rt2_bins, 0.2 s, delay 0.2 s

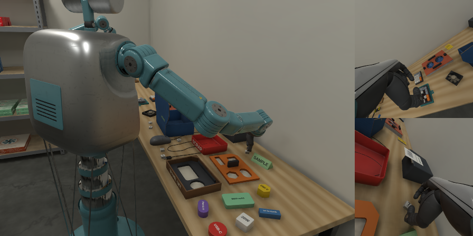R 454 -544 825, 3 2 -100, 94 33 3, 12, tips 17 28 107, 18 66 108, 6 44 74. L 521 299 1163, 3 -1 -100, -94 35 -3, 12, tips 18 -28 106, 17 -66 108, 7 -43 74. Base. Camera -544 -761 1358, 79 49 -38, 53 -84 3

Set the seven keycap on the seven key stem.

0 128 128 124 128 128 128 223 128 128 128 128 128 128 128 128 128 128 128 128 128 128 128 224 128 128 128 128 128 128 128 128 128 128 128 128
